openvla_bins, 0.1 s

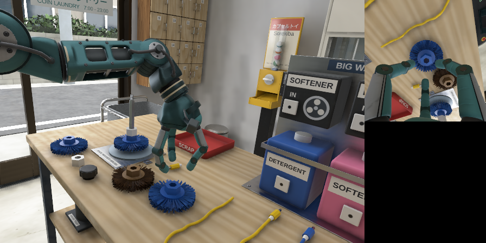R -14 95 576, -7 95 30, -97 -14 21, 50, tips 0 -33 152, 29 17 153, -29 17 153. Base. Camera 366, 7 -95 -30

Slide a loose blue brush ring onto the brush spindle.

128 128 129 128 128 128 88 128 128 128 128 128 128 128 128 128 128 128 128
